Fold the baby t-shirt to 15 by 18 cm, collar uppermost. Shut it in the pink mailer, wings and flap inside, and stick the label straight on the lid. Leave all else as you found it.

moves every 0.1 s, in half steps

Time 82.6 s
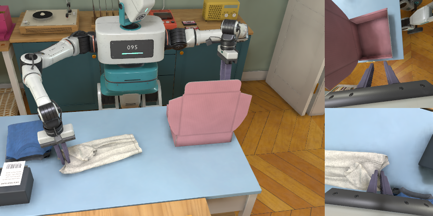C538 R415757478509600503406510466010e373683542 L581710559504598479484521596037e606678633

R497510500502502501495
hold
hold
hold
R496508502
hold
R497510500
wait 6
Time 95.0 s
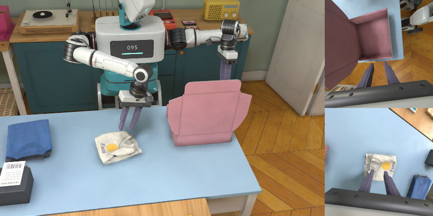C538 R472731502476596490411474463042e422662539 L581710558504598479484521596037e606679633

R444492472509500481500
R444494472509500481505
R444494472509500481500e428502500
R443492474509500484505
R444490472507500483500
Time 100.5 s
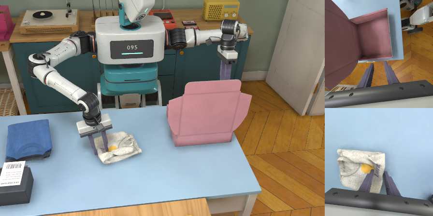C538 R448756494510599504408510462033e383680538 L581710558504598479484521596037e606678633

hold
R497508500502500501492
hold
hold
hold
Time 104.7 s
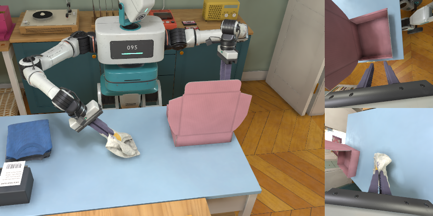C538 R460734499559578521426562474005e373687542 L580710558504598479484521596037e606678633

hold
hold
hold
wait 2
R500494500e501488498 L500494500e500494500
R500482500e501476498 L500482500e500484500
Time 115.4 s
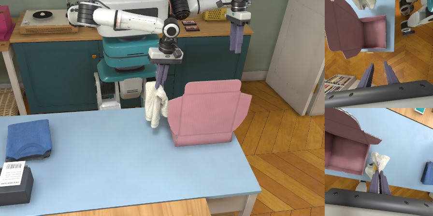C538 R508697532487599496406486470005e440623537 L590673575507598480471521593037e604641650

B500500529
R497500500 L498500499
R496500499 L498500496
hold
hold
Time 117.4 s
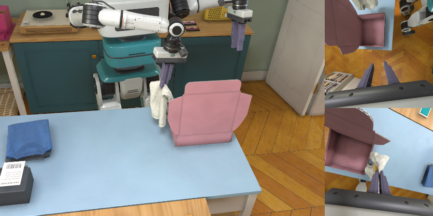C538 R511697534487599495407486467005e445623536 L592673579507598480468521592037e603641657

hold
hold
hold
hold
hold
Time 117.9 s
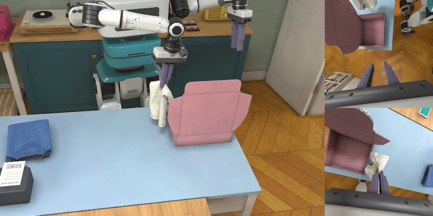C538 R511697534487599495407486467005e445623536 L592673579507598480468521592037e603641657

hold
hold
hold
hold
hold
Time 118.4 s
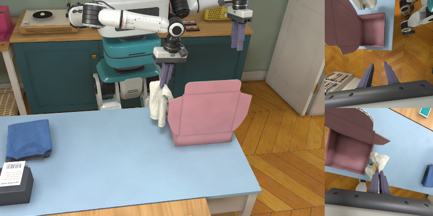C538 R511697534487599495407486467005e445623536 L592673579507598480468521592037e603641657

hold
hold
hold
hold
hold
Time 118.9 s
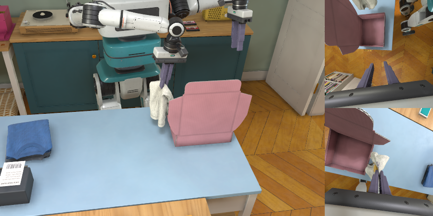C538 R511697534487599495407486467005e445623536 L592673579507598480468521592037e603641657

hold
hold
hold
hold
hold
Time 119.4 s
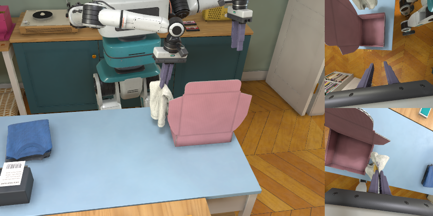C538 R511697534487599495407486467005e445623536 L592673579507598480468521592037e603641657

hold
R500498500
R504486501501502496500
R510474501504506490500
R511468502505508488500
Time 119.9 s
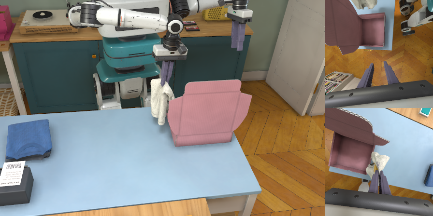C538 R512694534492600497405491469005e443622535 L592673579507598480468521592037e603641657

R511468502505508488500
R513468501504508490500
R516470503502508489500
R530480505503506487500
R544492507503504487500
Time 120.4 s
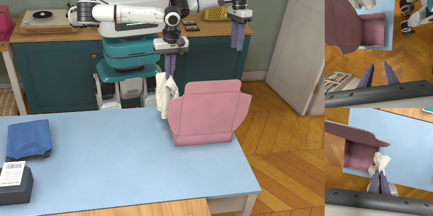C538 R518687535503600501403503476005e441620535 L592673579507598480468521592037e603641657

R552500508503504487500
R553500507502506486500
R551498505502506486500
R553498507503504487500
R553498507503504487500
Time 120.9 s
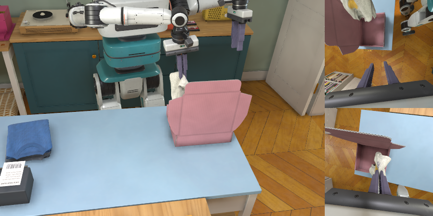C538 R532686536514599503403515480005e447623537 L592673579507598480468521592037e603641657

R552498508502504486500
R552498508502504486500
R553500507503504487500
R550504507503504487500e520506510
R547506507501502487500
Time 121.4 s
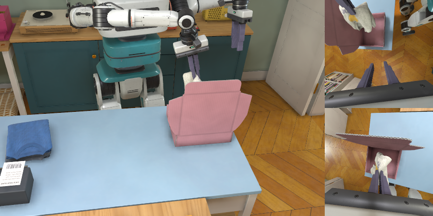C538 R546687538526596505405526484005e453625539 L592673579507598480467521592037e603641657

R544506507501500487500
R544506507502500486500
R544506507502500486500
R544508507502500486500
R546508506502500489500
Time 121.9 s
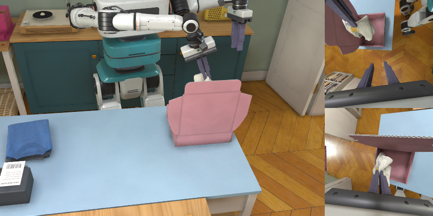C538 R558689540537593506409538484005e458629541 L592673579507598480468521592037e603641657

R546508506502500489500
R546506508502500486500
R544506507502500486500
R544506507502500486500
R543506506501500487500
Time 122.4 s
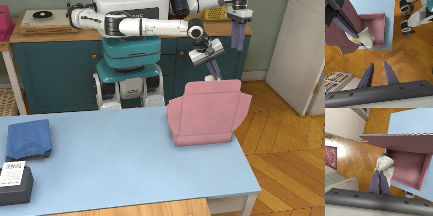C538 R571691542547588508414548485005e463635543 L592673579507598480468521592037e603641657

R526504504501500493500
hold
hold
R500500500
hold
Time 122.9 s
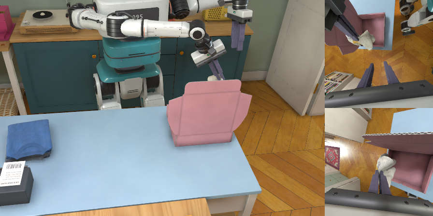C538 R573691542549587509414550485005e465636544 L592673579507598480468521592037e603641657

hold
hold
hold
hold
hold
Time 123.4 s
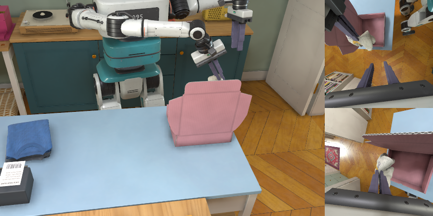C538 R573691543549587509414550485005e465636544 L592673579507598480468521592037e603641657

hold
hold
hold
hold
hold
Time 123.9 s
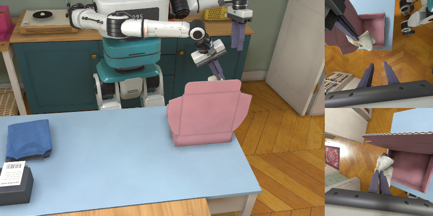C538 R573691543549587509414550485005e465636544 L592673579507598480468521592037e603641657

hold
hold
hold
hold
hold
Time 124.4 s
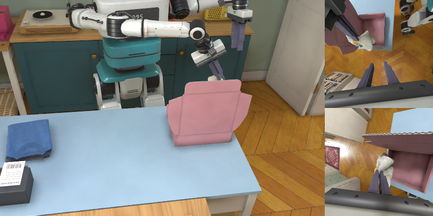C538 R573691543549587509414550485005e465636544 L592673579507598480468521592037e603641657

hold
hold
hold
hold
hold
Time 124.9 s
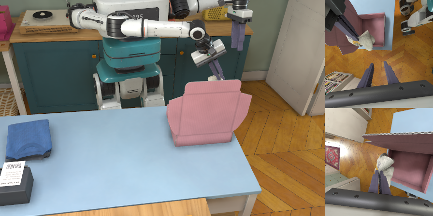C538 R573691543549587509414550485005e465636544 L592673579507598480468521592037e603641657

hold
hold
hold
hold
hold
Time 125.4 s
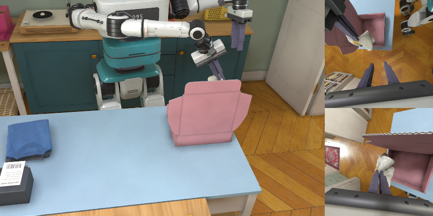C538 R573691543549587509414550485005e465636544 L592673579507598480468521592037e603641657

hold
hold
hold
hold
hold
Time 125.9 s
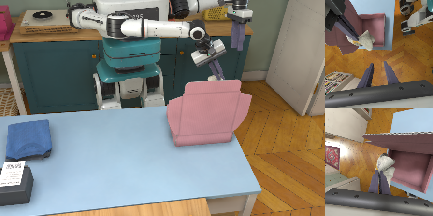C538 R573691543549587509414550485005e465636544 L592673579507598480468521592037e603641657

hold
hold
hold
hold
hold
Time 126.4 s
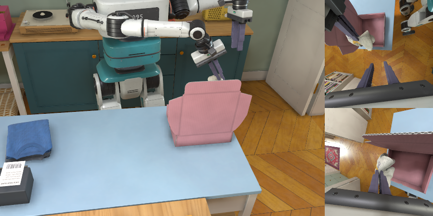C538 R573691543549587509414550485005e465636544 L592673579507598480468521592037e603641657

hold
hold
hold
hold
hold
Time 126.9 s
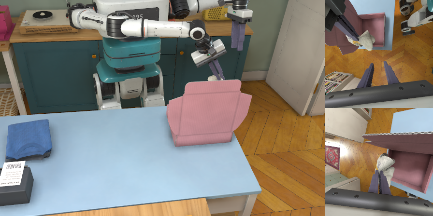C538 R573691543549587509414550485005e465636544 L592673579507598480468521592037e603641657

hold
R502514501500502497500
R502528501
R502534501
R502534501
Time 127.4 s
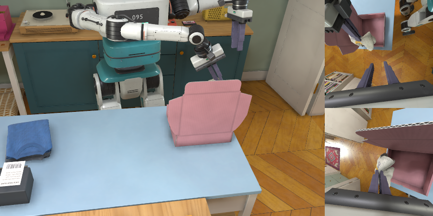C538 R573697543550586508415550486005e465638543 L592673579507598480468521592037e603641657

R502534501
R500534503
R502534501
R500534500
R492530501500500503500
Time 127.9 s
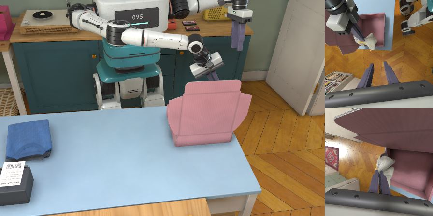C538 R573707543549587508415550486005e465643542 L592673579507598480468521592037e603641657

R483524498499500504500
R480522496498500506500
R481522497499500507500
R481522497500500506500
R480522496500500506500
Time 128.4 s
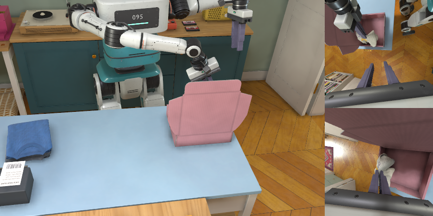C538 R568713543545589507412545485005e463644541 L592673579507598480468521592037e603641657

R477524496499500507500
R476524497499500507500
R474524496499500507500
R476524494499500507500
R476526497499500507500
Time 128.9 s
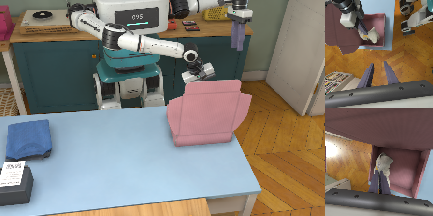C538 R561719541538592506409539485005e461645539 L592673579507598480468521592037e603641657

R474526496499500507500
R476526494499500507500
R477524496499500507500
R476524497498500509500
R474526496498500509500
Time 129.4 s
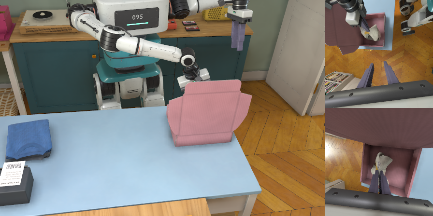C538 R554726540532595505407532484005e460647538 L592673579507598480468521592037e603641657

R474526496499500507500
R476528494499500507500
R476528494498500509500
R474528496498500511500
R474528496498500511500
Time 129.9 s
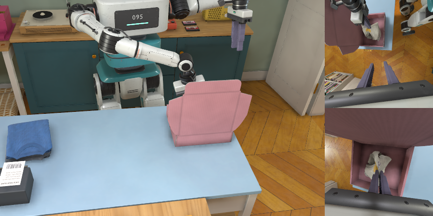C538 R548734539524597504404524484005e459649537 L592673579507598480468521592037e603641657

R474528496498500509500
R474528496498500509500
R476528494499500510500
R479526497499500510500
R481522497499500507500
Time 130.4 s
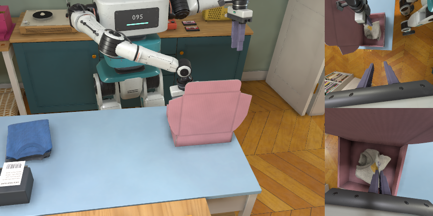C538 R541741538516599503403516484005e459651537 L592673579507598480468521592037e603641657

R483522498498502506500
R481522497499502507500
R483522498499500507500
R484522497499500507500
R483522495499500507500
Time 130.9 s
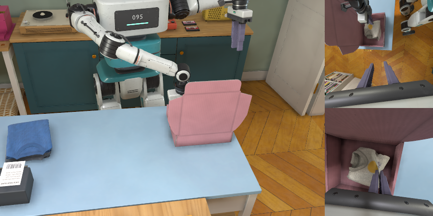C538 R537747537510599502402510484005e459654537 L592673579507598480468521592037e603641657

R483520495499500507500
R489512498
hold
hold
hold
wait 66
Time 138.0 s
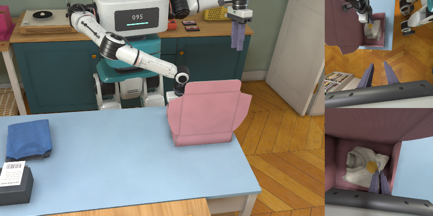C538 R535750537508600501402508484005e459655537 L592673579507598480468521592037e603641657

R497504500499498502500
R493508499
R493510499
R491508498502500501511
R494506498
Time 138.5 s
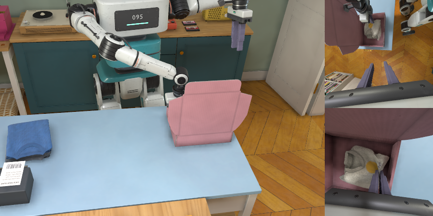C538 R533751537507600501402507483005e459656537 L592673579507598480468521592037e603641657

R498504499
hold
hold
hold
R497500500
R496498499
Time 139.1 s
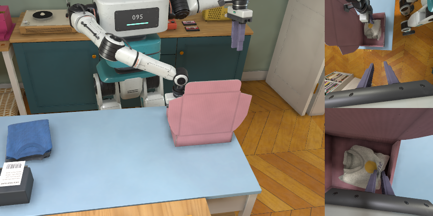C538 R533752537507600501402507483016e459656537 L592673579507598480468521592037e603641657

R496494499
R496486499
R494478500
R494466500
R497456500
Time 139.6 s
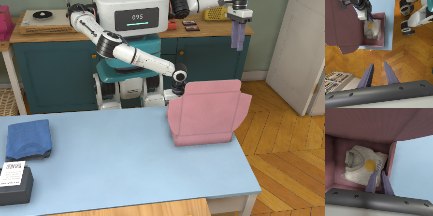C538 R531746536507600501402507483016e457652536 L592673579507598480468521592037e603641657

R498444499
R500442500
R502462501
R500488500
hold
hold
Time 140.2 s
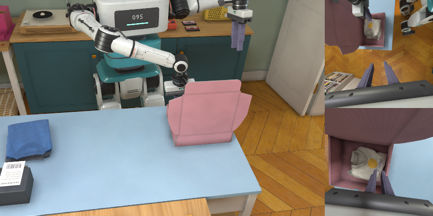C538 R531736536507600501402507483016e455646535 L592673579507598480468521592037e603641657

hold
R506472502500500497516
R512446505500500494532
R512434505500500494500
R513436506501500496540
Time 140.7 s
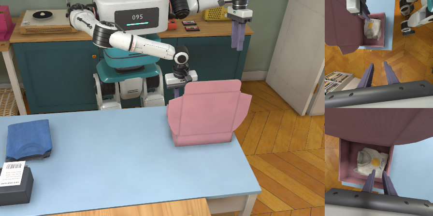C538 R533725537510599501402510483037e454641535 L592673579507598480468521592037e603641657

R514436505502500494538
R512440505501500493500
R507464504
R502488501
hold
hold
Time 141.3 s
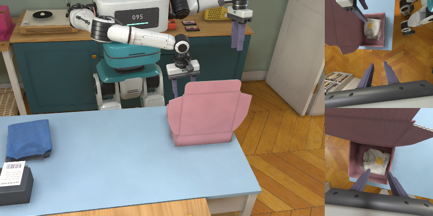C538 R536715538514599502402514483064e452636535 L592673579507598480467521592037e603641657

R500508497502516501500
R500516497504530501500
R498520499504534501500e504502501
R497520497504534501500e502498501
R500520497504534501500
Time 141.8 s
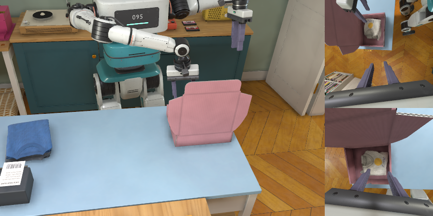C538 R535719538513599502401513508064e453636535 L592673579507598480468521592037e603641657

R500520497504534501503
R498520499504534501500
R497520497504534501500
R498518496504534501500
R500518497504534501500
